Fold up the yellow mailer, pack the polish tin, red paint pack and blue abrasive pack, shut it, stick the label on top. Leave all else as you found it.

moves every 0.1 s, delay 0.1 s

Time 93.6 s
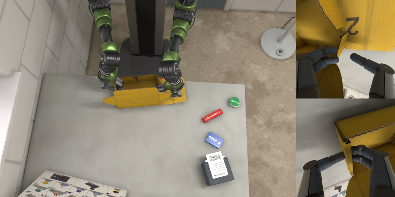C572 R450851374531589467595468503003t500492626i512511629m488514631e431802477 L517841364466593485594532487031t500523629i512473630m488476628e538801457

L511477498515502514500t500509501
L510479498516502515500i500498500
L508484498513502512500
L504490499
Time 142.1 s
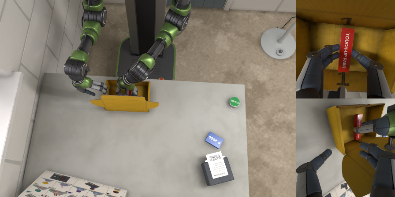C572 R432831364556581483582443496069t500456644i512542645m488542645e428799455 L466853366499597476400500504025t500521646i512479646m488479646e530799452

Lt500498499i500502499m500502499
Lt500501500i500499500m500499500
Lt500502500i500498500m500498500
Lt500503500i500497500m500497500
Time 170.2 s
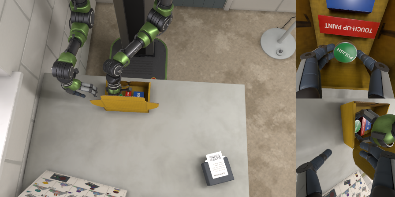C572 R419831362556581484582443498069t500456644i512542645m488542645e412799453 L452855366500600500495500400051t500535646i512465647m488467647e508798450

Lt500504500i500496500m500496500
Lt500507500i500494500m500493500
Lt500505500i500496500
Lm500496500
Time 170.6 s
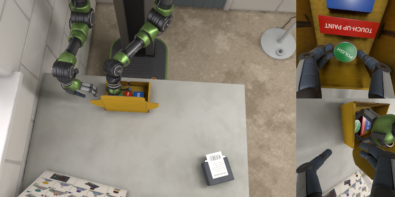C572 R419831362556581484582443498069t500456644i512542645m488542645e412799453 L452855366500600500495500400062t500540646i512461647m488461647e508798450

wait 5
L502500501
hold
hold
hold
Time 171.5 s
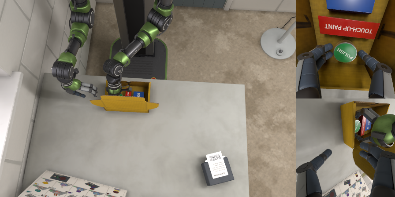C572 R419831362556581484582443498069t500456644i512542645m488542645e412799453 L452855366500600500495500400064t500541646i512460647m488460647e508798450

L501479500
L501458501500500501500t500496500i500504500m500504500
L501443502500497504500t500495500i500505500m500505500
L503443505502494507500t500495500i500505500
L505448507503487515500t500495500i500505500m500505500
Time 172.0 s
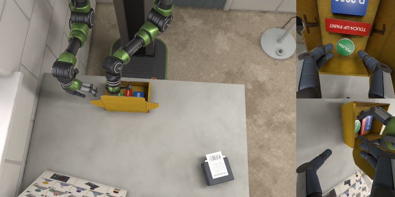C572 R419831362556581484582443498069t500456644i512542645m488542645e412799453 L452842366498600500497500400057t500538646i512463647m488463647e508798450

R502497502t500504494i500496494m500496494 L507453510505481522500t500499500i500501500m500501500
R509488505498500504500t500512486i500488486m500488486 L509458513506476528500t500492499i500506499m500506499
R518478510495500507500t500512487 L510460514507474530500t500498500i500503500m500503500
R529476515493500510500t500511491i500490491m500490491 L510460516508473531500t500490498i500508499m500508499
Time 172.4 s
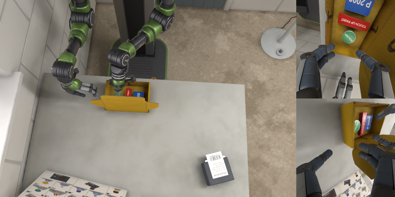C572 R420829363555582484583444499053t500464636i512534636m488534636e413799455 L454826369472596502518507402048t500532645i512468646m488467647e513800454

R534482518493500511500t500510496i500491497m500491497 L510460517509472531500t500501500i500500501m500501500
R536496519493500511500t500509499i500494499m500494499 L509459517511473531500i500499500
R533508518493500510500t500506500i500495500m500495500 L509458517512473531500
R528522515493500510500t500504500i500495500m500495500 L509457517513474531500
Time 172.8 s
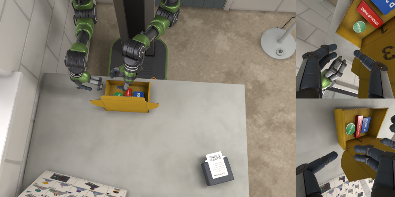C572 R431824368544587476590456503032t500476630i512525631m488525631e417801463 L456812375439579497542529414044t500531645i512470647m488470646e520801461

R521530512494500509500t500504498i500496499m500496499 L508456518514474530500m500499500
R514534508495500508500t500502500i500497500m500497500 L508455518515475530500
R508532505t500506497i500496498m500496498 L509456517516475530500
R504528503498500503500t500499501i500499501m500499501 L515464512518475528500
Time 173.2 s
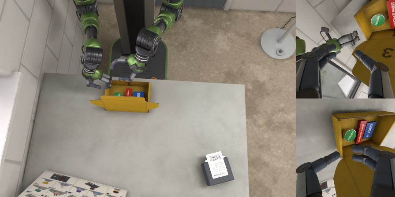C572 R438834372534589470594466506024t500480629i512520630m488521630e416802471 L458796380417554485550559436046t500532645i512469647m488469646e524802468

R501525502t500499501 L521474505521474526500
R500522501i500501501m500501501 L528486495523473523500
R500520501 L531496487525473521500
R500519501 L529503477527474519500
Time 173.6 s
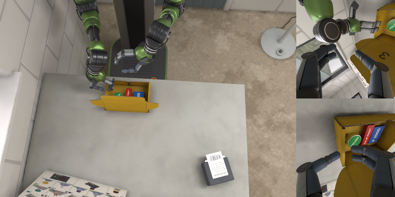C572 R439843372533589469594468506023t500479630i512520631m488520631e416802473 L466787381411533468543585469046t500532645i512469647m488469646e526802473

R500519501t500504500i500495500m500495500 L524508470529476518500
R500515501t500503499i500498499m500498499 L517511463531477517500
R500510501t500507496i500495498m500495498 L513513459532478517500
R499505501t500505500i500495500m500495500 L511514456532478517500
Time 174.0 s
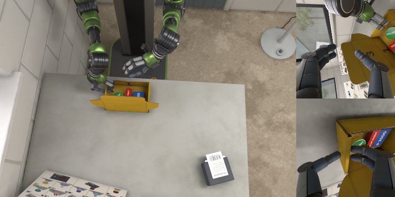C572 R439849372533589469594468506018t500482629i512517630m488517630e416802473 L474790370416528453526596512046t500532645i512469647m488469646e525802465

L510514458531480516500
R500503501t500502502i500496501m500496501 L507509471522486512500
R500505501t500504501i500501500m500495500
R500506501t500505500i500501500m500501500
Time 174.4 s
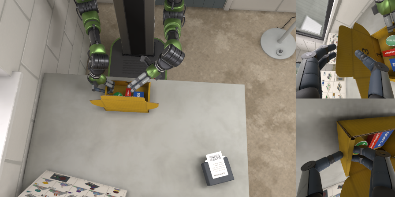C572 R439851372533589469594468506009t500487629i512513631m488513631e416802474 L477794356422531446503589546046t500532645i512469647m488469646e524800455

R500505502t500503498i500496498m500497498
R500504502t500508494i500491496m500492495
Rt500512490i500486493m500486492
Rt500512490
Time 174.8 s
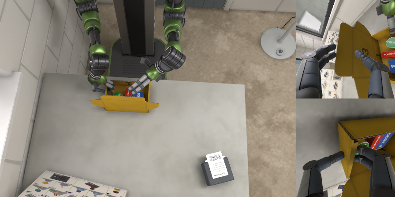C572 R439852372533589469594468506005t500490628i512512630m488512630e416802474 L477794356422531446502588547046t500532645i512469647m488469646e524800455

Rt500512492m500487493
Ri500488494
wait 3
L499500501
hold
hold
L492500491
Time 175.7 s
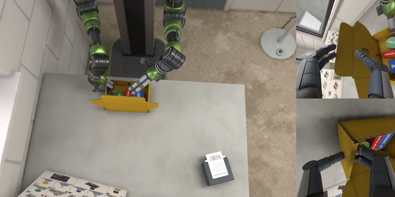C572 R439852372532589469595468506004t500490627i512512630m488512630e416802474 L477794356422531446502588547046t500532645i512469647m488469646e524800455

L486501481
L483505477498499500500
Rt500511493 L486510480497499500500
L492516489495499499500
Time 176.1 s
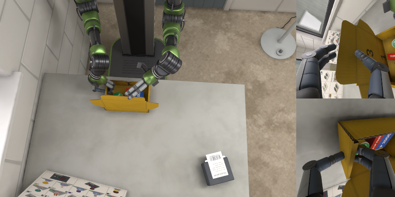C572 R439852372532589469595468506004t500490627i512512630m488512630e416802474 L472796349422530445502589545046t500532645i512469647m488469646e523799450

L496520496491498499500
L498519503480497500500
L499514508467495501500
L500510512456496502500
